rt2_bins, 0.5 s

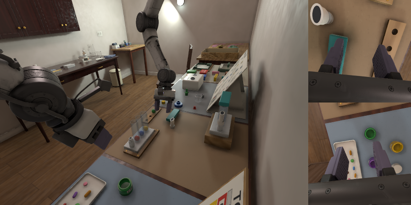R 8 -313 224, -1 42 -91, 100 2 0, 46. L -25 104 65, 2 -42 -91, -100 -5 0, 54. Base. Camera 295 -486 470, -47 75 -47, 87 49 -8

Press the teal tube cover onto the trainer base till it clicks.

0 128 128 128 128 128 128 131 156 153 126 128 128 121 110 128 128 128
